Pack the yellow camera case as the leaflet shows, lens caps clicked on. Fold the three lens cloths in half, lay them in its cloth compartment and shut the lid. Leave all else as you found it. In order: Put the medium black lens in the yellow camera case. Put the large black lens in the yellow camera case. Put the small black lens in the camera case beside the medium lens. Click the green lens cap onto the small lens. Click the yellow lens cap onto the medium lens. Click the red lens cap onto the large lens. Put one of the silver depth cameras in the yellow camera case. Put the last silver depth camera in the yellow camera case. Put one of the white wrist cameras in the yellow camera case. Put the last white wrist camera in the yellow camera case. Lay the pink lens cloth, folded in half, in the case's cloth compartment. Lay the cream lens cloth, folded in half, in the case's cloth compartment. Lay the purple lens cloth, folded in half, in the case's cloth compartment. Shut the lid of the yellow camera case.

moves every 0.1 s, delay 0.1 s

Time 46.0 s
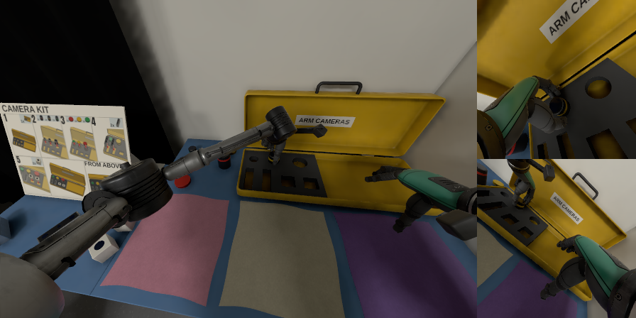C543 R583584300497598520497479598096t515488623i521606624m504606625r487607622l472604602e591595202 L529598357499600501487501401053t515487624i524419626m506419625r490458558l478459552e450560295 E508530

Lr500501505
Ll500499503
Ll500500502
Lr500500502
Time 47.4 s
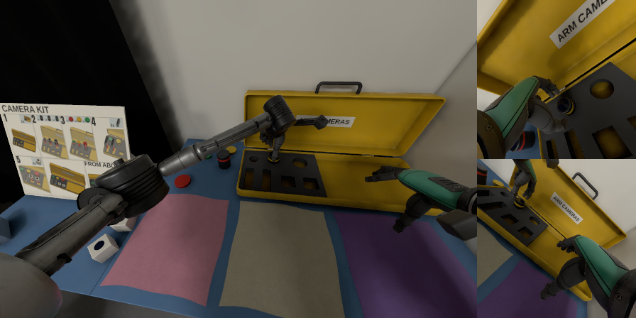C543 R583584300497598520497479598096t515488623i521606624m504606625r487607622l472604602e591595202 L526590356499600501487501401060t515491624i524415626m506416625r490460566l478461559e448558296 E508530

L473486495e474496500
L469489498e472498498
L466494500e471501496
L464497503e469501495
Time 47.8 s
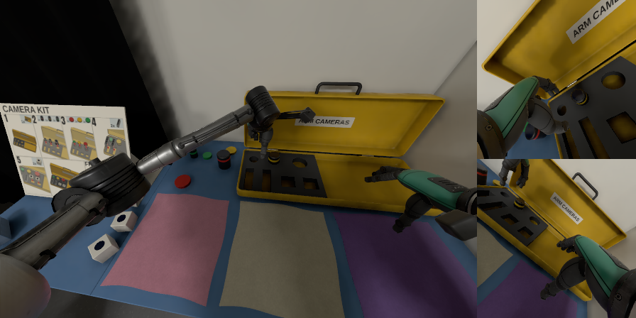C543 R583584300497598521497479598096t515488623i521606624m504606625r487607622l472604602e591595202 L515585355500600501487501401068t515495624i523412626m506412625r490460566l478461559e437558296 E508530

L462499504
L461500505
L462500505
L464502505
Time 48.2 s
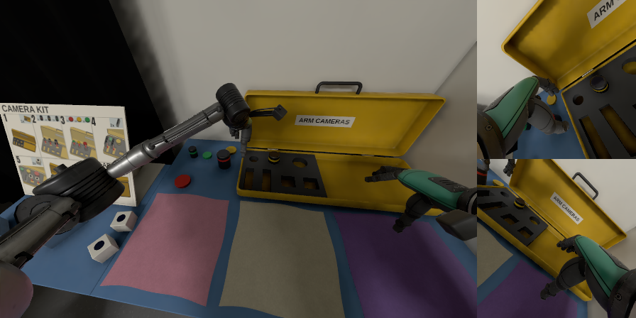C543 R583584300497598520497479598096t515488623i521606624m504606625r487607622l472604602e591595202 L500584356499600501487501401068t515495624i523412626m506412625r490460566l478461559e424558293 E508530

L467505505
L473508504
L479512503
L487515502
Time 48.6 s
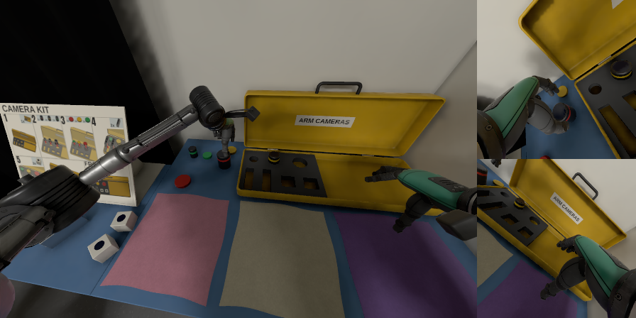C543 R583584300497598521497479598096t515488623i521606624m504606625r487607622l472604602e591595202 L485586358499600501487501401068t515495624i523412626m506412625r490460566l478461559e413559287 E508530

L493516501
L497510500500500499500
hold
hold
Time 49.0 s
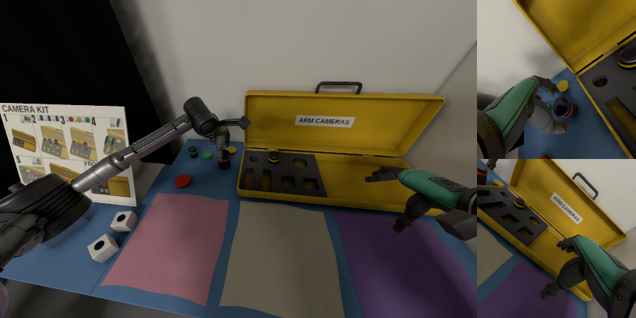C543 R583584300497598520497479598096t515488623i521606624m504606625r487607622l472604602e591595202 L482591358499600501487501401068t515495624i523412626m506412625r490460566l478461559e411561286 E508530

hold
hold
L501505500
L500510501e499500499
L500513501
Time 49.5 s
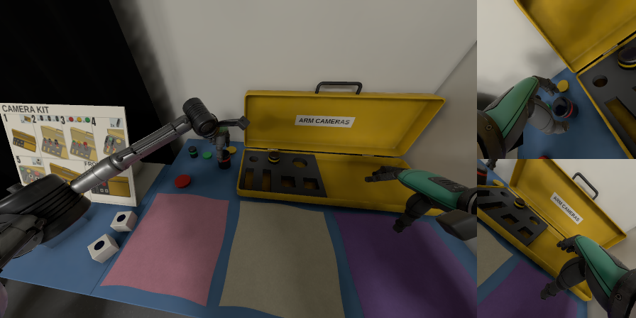C543 R583584300497598520497479598096t515488623i521606624m504606625r487607622l472604602e591595202 L482592358500600501487501401068t515495624i523412626m506412625r490460566l478461559e411561286 E508530

L499511501
L500507500
hold
L500500499
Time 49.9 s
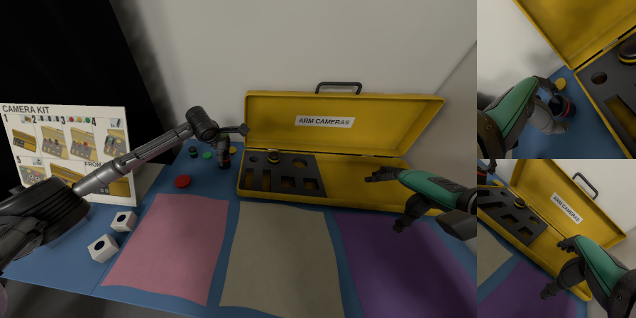C543 R583584300497598520497479598096t515488623i521606624m504606625r487607622l472604602e591595202 L482597359500600501487501401068t515495624i523412626m506412625r490460566l478461559e411562285 E508530

Lt500493500i500504500m500505500
hold
Li500504500m500505500
Lt500495500i500504500m500505500
